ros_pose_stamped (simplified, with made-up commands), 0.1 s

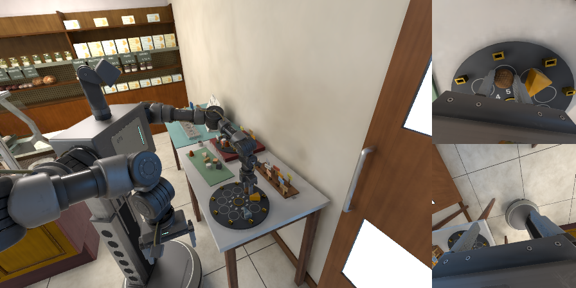R 410 -360 1142, 0 0 -100, -88 -47 0, 110. L 617 159 889, 0 0 -100, 52 -86 0, 38. Base. Camera 628 -663 1667, -17 85 -50, 99 14 -9
right_pose: {position: {x: 0.4095, y: -0.3597, z: 1.1415}, orientation: {x: -0.858, y: 0.513, z: -0.001, w: 0.001}}
right_gripper: {position: 0.1100}
left_pose: {position: {x: 0.6169, y: 0.1595, z: 0.8892}, orientation: {x: -0.963, y: -0.268, z: 0.000, w: 0.002}}
left_gripper: {position: 0.0382}
base: {forward: 0.0000, left: 0.0000, turn_left: 0.000}

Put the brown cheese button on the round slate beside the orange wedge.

right_pose: {position: {x: 0.4100, y: -0.3596, z: 1.1414}, orientation: {x: -0.859, y: 0.512, z: 0.000, w: 0.002}}
left_pose: {position: {x: 0.6172, y: 0.1593, z: 0.8879}, orientation: {x: -0.963, y: -0.268, z: 0.000, w: 0.001}}
left_gripper: {position: 0.0532}
base: {forward: -0.0001, left: 0.0000, turn_left: 0.000}
